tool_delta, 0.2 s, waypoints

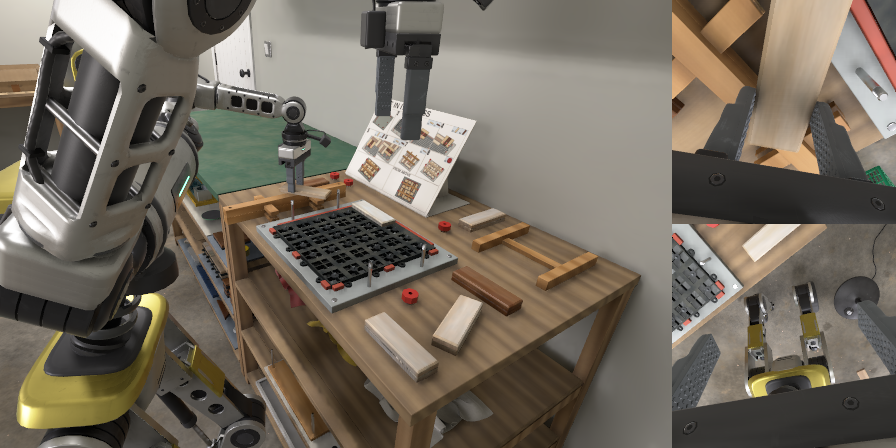R 75 106 488, 0 100 0, 15 0 -99, 110. L -107 424 1048, -1 100 0, -34 0 -94, 45. Base. Camera 1364, 1 46 89, 100 -2 0

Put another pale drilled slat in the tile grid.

R500500500500500500500 L558518500499501531491 B500500500
